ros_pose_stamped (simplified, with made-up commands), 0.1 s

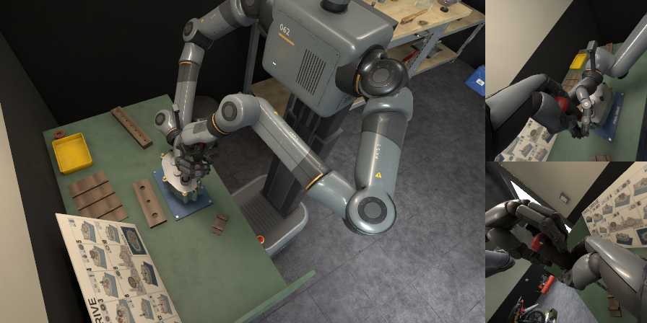R 418 -5 1085, -49 87 1, 87 49 -1, 4, tips 17 37 123, 24 58 124, 6 57 125, -14 57 121. L 433 -31 1136, 0 1 -100, -72 69 1, 25, tips 20 -25 123, 25 -68 125, 6 -66 123, -13 -42 57. Base. Camera 698 392 1807, -42 -39 -82, -77 63 10
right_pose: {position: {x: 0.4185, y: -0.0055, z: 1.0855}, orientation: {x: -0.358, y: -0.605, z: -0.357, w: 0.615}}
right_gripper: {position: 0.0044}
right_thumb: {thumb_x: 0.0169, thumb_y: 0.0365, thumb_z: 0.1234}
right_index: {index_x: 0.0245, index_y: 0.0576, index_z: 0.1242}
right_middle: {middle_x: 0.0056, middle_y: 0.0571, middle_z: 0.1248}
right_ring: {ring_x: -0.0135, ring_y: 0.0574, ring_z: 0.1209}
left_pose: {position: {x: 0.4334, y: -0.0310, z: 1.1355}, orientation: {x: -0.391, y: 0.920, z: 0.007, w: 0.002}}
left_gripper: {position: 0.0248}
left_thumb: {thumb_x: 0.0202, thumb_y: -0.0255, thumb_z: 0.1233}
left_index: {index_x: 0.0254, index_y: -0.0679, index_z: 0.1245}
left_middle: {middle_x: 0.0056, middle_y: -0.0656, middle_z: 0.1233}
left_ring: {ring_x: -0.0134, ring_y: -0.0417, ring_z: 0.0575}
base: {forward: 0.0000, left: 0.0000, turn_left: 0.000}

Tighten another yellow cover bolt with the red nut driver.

right_pose: {position: {x: 0.4189, y: -0.0058, z: 1.0853}, orientation: {x: -0.358, y: -0.605, z: -0.356, w: 0.616}}
right_gripper: {position: 0.0035}
right_thumb: {thumb_x: 0.0170, thumb_y: 0.0366, thumb_z: 0.1238}
right_index: {index_x: 0.0244, index_y: 0.0574, index_z: 0.1242}
right_middle: {middle_x: 0.0056, middle_y: 0.0574, middle_z: 0.1247}
right_ring: {ring_x: -0.0139, ring_y: 0.0577, ring_z: 0.1209}
left_pose: {position: {x: 0.4349, y: -0.0307, z: 1.1364}, orientation: {x: -0.170, y: 0.985, z: 0.004, w: 0.000}}
left_gripper: {position: 0.0094}
left_thumb: {thumb_x: 0.0162, thumb_y: -0.0375, thumb_z: 0.1203}
left_index: {index_x: 0.0245, index_y: -0.0605, index_z: 0.1228}
left_middle: {middle_x: 0.0056, middle_y: -0.0636, middle_z: 0.1233}
left_ring: {ring_x: -0.0134, ring_y: -0.0427, ring_z: 0.0565}
base: {forward: -0.0001, left: 0.0000, turn_left: 0.000}
